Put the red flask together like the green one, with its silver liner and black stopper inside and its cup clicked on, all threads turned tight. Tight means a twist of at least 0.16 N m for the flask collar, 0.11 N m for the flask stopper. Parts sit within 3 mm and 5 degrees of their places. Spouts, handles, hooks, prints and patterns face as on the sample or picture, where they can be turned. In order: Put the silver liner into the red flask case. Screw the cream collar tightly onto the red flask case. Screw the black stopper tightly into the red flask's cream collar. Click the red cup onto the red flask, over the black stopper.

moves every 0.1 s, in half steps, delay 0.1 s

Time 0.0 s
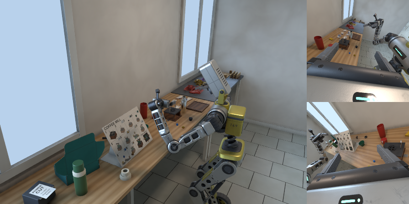C522 R601670736406525477486532594110e669726740 L530660641543519588590500456110e538710569

hold
R500496500 L500496500
R500484500e500484500 L500484500e500484500
R500468500e499468498 L500468500e502468499
R500456500e500456500 L500456500e500456500
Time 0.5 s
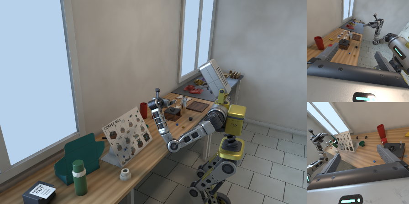C522 R601667736406525477486532594110e669724740 L530657641543519588590500456110e538708569

R500448500e501448508 L500448500e496450501
R500450500e501450508 L500450500e496452501
R500458500e501458502 L500458500e500458500
R500460500e500460500 L500460500e500460500
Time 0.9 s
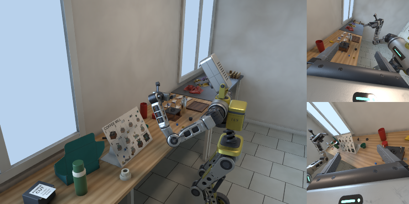C522 R601657736406525477486532594110e670714741 L530647641543519588590500456110e537698569

R500462500e499462498 L500462500e502462499
R500462500e499462498 L500462500e502462499
R500460500e499460498 L500460500e500460500
R500466500e500466494 L500464500e502464499
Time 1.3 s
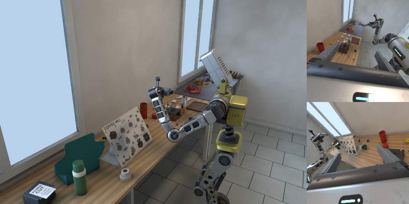C522 R601648736406525477486532594110e669705741 L530638641543519588590500456110e537689569

R500478500e499478490 L500478500e506474498
hold
hold
hold
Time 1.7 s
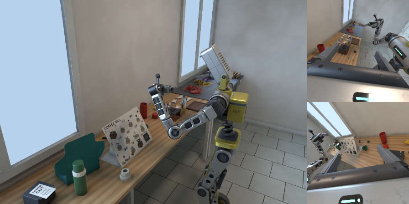C522 R602644736406525477486532594110e669700739 L530634641543519588590500456110e538684569

hold
hold
B497500497
R500500500 B488500487
B473501471
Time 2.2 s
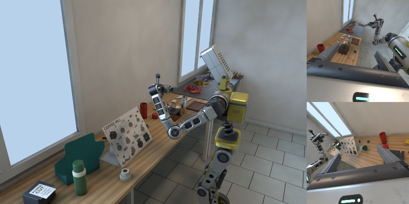C522 R602644736406525478486532594110e670700739 L530634641543519588590500456110e538684569

B458502455
R510498499 L508496499 B448502445
B445502441
B448503444
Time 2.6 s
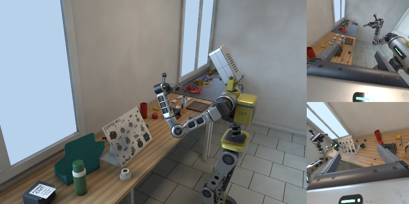C522 R630644732404525489498532595110e697700727 L547634647554519582584500445110e546684574

B455503452
B467501465
R494500500 B484500482
B500500495
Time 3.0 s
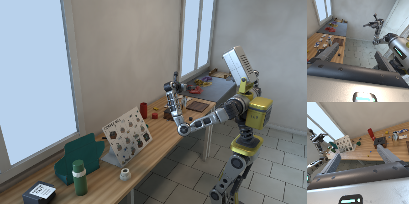C522 R660644723403525502511532594110e728700707 L567634650564519574575500434110e556684578

L492504503 B515500498
L494502500 B528500496
B539500493
B548500491
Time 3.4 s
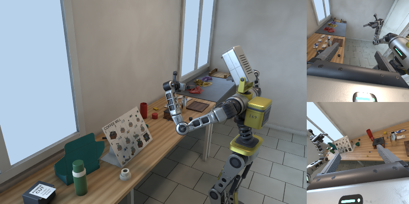C522 R660644725403525505513532594110e726700710 L565634654566519572574500433110e551684583

B556500490
B561499489
B563499489
B561499489
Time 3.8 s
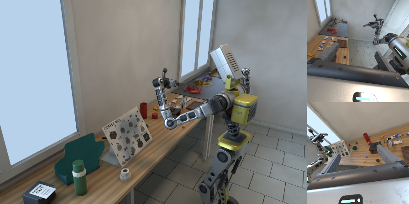C522 R645644741404525508516532593110e711700724 L548634673568519570572500430110e533684602

B558500489
B552500490
B544500492
B533499494
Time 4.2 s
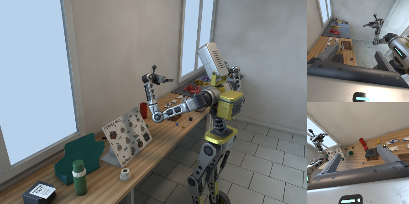C522 R632644757404525511519532593110e695700739 L532634692571519568570500428110e513684624

B520499496
B508500499
hold
hold
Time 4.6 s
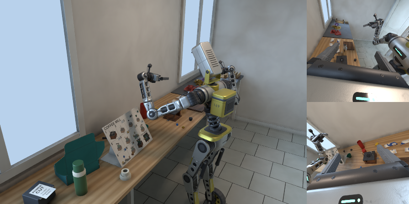C522 R625644767404525512520532592110e689700746 L524634703572519567568500427110e506684632

hold
hold
hold
hold
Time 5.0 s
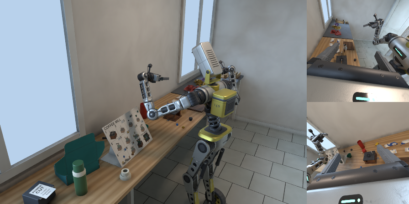C522 R625644766404525512520532593110e689700745 L524634703572519567569500427110e506684632

R480528517502500495460 L483514525500490500500
R458558533507498489460 L468532549500478500500
R447576543508498487473 L464562555500472500500
R446580546509498484500 L466584548500470500500
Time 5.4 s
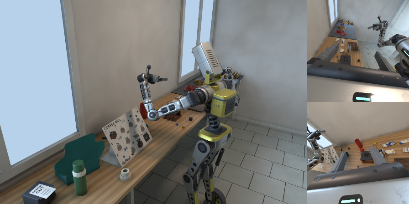C522 R619652771405530512521528594065e688702744 L520639709564519574576500435110e507685632

R444580547509498484500 L466594543500470500500
R444580547509498484500 L464596544500468500500
R445582548509498484500 L464596544498468501500e540552480
R445582548509498484500 L466596543498468501500
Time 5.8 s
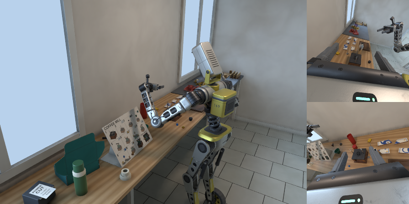C522 R606670781409540512521519596066e687705741 L512660719545519587589500454110e513696626

R445582548509500484500 L466596543500468500500
R445580548509500484500 L466596543500470500500
R445580548509498484500 L466596543498470501500
R447580548509498484500 L465596541498468501500
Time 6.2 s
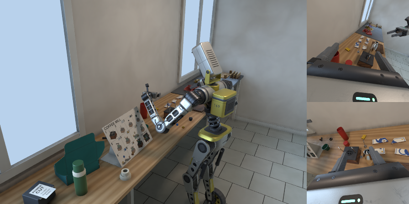C522 R595685789414548514522511597066e684704744 L505678727526519594596500473110e522706623

R457584540510498486500e470508510 L467596541500468500500e548536511
R470584529510498486500e476514498 L467596541500468500500e549534519
R484562516507500489500 L467596539500468500500e546530524
R496532506 L466594537500468500500e546526529
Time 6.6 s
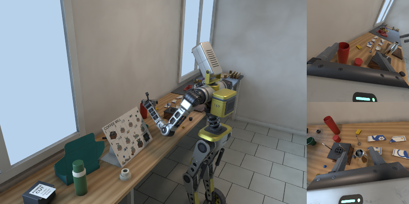C522 R585705798420557516520501598066e679706747 L497702737500520598600500500110e532714626

R500512500 L468596536498470501500e545522533
R502504499 L470596531498470501500
L475588525500472500500
L481572519500476500500
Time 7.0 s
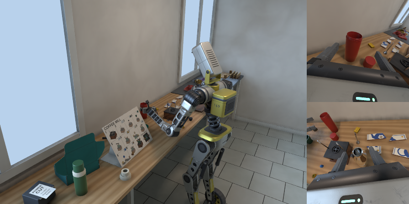C522 R585708798420558517520500598066e678706746 L491720744481521596598500520110e542719632

L489544510499486498500
L495520504499494498500
hold
hold
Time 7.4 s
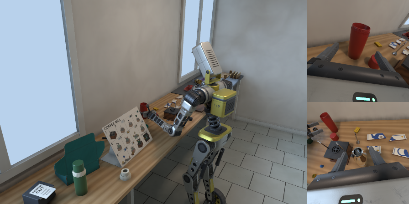C522 R585708798420558517521500598066e678706746 L488731747470521593595500531110e546720636

hold
R496504501 L498500505
R492508501 L496502512
R485516501 L493504523
R482522502 L489504531
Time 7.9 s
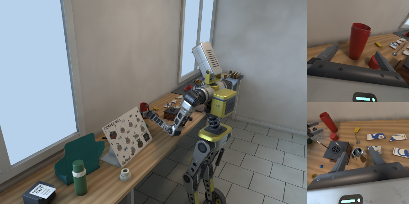C522 R585709798420558517521500598066e678707746 L488731748470521593595500531110e546719638

R480526503 L486506541
R480526503 L484508548
R484518501 L481508551
R490510501 L483508548
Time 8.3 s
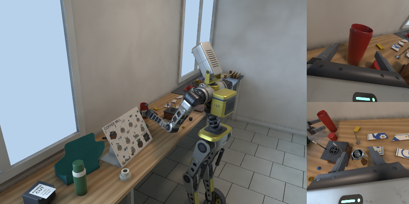C522 R581713799420558516520500598066e675708745 L485732755470521593595499531110e541716646

R496504501 L485508543
R500502500 L487506536
L489504525
L494504515
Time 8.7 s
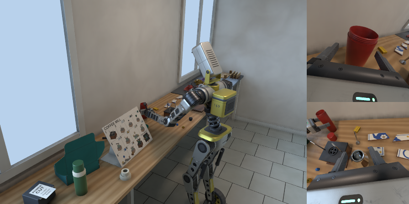C522 R579715799420558517520500598066e674709745 L481734766470521593595499531110e537709656

hold
hold
hold
R500500500500500500463 L500500500500500500460
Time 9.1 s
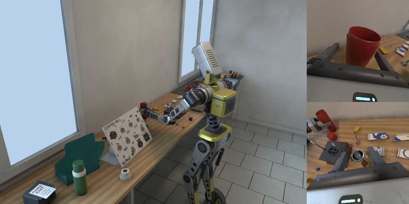C522 R579715799420558517521500598066e674709745 L481735768470521593595499531110e538707659

L500500500500500500460
L500500500500500500460
L498500501500500500488
hold
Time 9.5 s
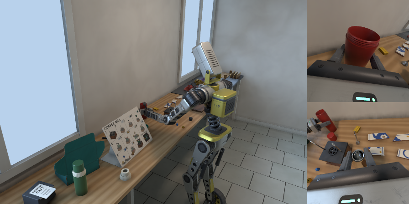C522 R579715799420558517520500598035e674709745 L481735768470521593595500531069e538707659

R500500500500500500492 L500500500
hold
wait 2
R500486500 L500484500
R500468500 L501468497
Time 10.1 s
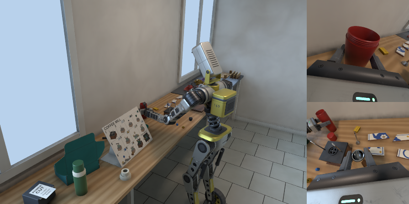C522 R579715799420558517520500598035e674709745 L480735768470521593595500531068e538707659

R497442497500498500500 L509448489501504502500
R494424489500496500500 L523436475501510502500
R490410482500494500500e483476536 L541434454500516500500
R483402476500494500500 L555440439501522497500
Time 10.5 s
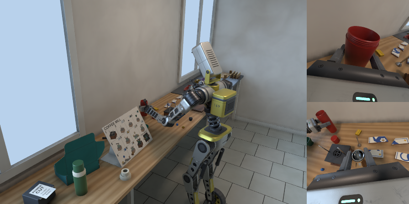C522 R578704798420559515519500598035e673705750 L483725766473521594596501528068e534709652

R480400473503492501500 L564448434501526497500
R480402473501492502500 L572456438500526500500e499516429
R479406469500492500500 L579472448500526500500e505514439
R475412464500492500500 L585488458502528499500
